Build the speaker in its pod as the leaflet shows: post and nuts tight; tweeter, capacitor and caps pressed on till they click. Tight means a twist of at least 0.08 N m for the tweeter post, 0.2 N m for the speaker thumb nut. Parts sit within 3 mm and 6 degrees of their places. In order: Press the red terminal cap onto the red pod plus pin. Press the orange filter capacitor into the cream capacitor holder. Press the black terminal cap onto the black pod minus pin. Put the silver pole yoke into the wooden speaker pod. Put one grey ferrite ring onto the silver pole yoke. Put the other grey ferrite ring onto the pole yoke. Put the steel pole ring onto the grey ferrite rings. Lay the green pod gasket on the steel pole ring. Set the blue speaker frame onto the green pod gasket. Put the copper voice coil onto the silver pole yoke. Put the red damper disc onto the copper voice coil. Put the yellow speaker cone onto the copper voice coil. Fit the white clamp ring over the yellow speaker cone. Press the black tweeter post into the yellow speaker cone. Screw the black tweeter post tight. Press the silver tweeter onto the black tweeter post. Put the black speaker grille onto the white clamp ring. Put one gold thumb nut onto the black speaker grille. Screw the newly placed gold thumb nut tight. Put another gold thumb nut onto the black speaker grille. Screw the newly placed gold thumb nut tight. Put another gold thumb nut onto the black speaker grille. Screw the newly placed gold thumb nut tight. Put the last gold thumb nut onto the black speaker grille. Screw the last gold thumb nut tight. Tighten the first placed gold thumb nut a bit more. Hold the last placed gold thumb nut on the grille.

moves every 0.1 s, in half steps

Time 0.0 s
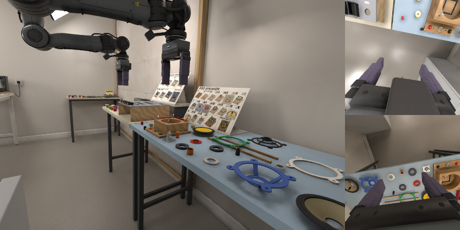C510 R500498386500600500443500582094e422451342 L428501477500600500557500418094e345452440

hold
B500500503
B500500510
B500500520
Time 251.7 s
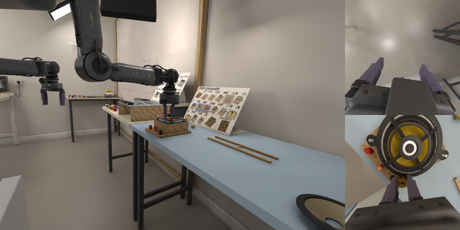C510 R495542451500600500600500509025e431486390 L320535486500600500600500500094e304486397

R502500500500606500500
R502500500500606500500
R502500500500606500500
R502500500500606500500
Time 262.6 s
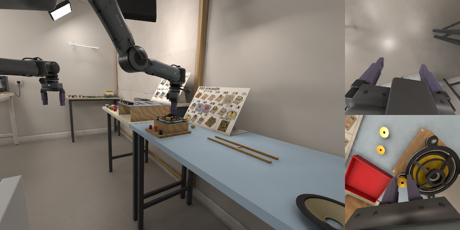C510 R502541488500600501481501402024e458475418 L320535486500600500600500500094e304486397

R500502500500520500500
hold
hold
R500502500500544500500
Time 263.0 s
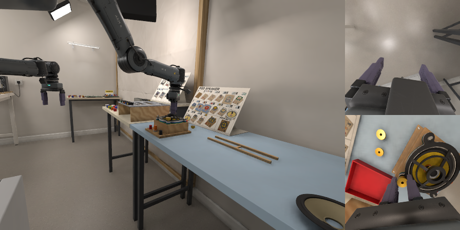C510 R502541488500600501471501404024e457475418 L320535486500600500600500500094e304486397

R500502500500588500500
R500502500500602500500
R500502500500604502500
R500502500500604502500
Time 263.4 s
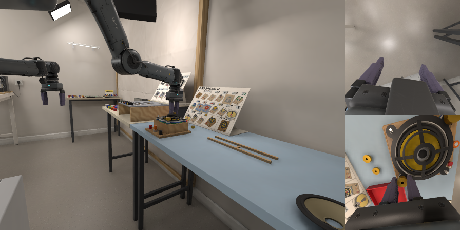C510 R502541488500600501412500453024e452478416 L320535486500600500600500500094e304486397

R500502500500604500500
R500502500500604500500
R500502500500604502500
R500502500500604502500
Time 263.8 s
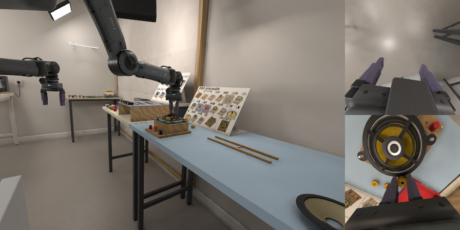C510 R502541488500600500405500531024e448479416 L320535486500600500600500500094e304486397

R500502500500604500500
R500502500500604500500
R500502500502602502500
R500502500502602502500
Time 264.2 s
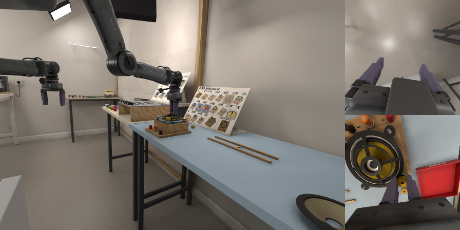C510 R502541488500600501456500590024e446479417 L320535486500600500600500500094e304486397

R500502500500604500500
R502502500500604500500
R502502500500602502500
R500502500500602502500
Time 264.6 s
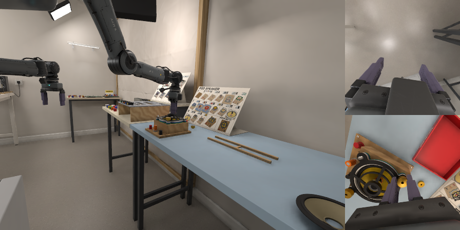C510 R502541488500600500534500594024e446478421 L320535486500600500600500500094e304486397

R500502500500602500500
R500502500500602500500
R500502500500602500500
R500502500500602500500
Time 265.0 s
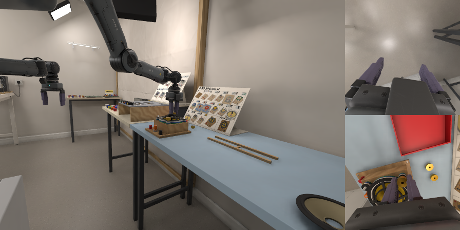C510 R502541488500600500591500541024e446475427 L320535486500600500600500500094e304486397

R500502500502604500500
R500502500502604500500
R500502500500602500500
R500502500500602502500
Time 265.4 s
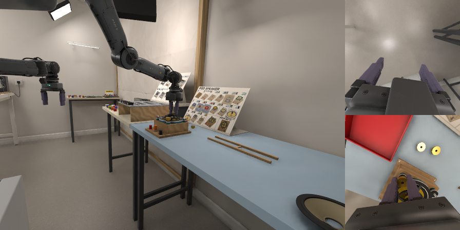C510 R502541488500600500593500463024e443469437 L320535486500600500600500500094e304486397

R500502500500602502500
R500502500500602500500
R500502500500596500510
R500502500500570502509
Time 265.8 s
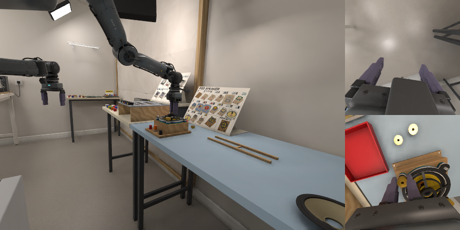C510 R502542488500600500549500413024e441463445 L320535486500600500600500500094e304486397

R500502500500538500500
R500502502500516500500
R500502502
R502500502502500500500
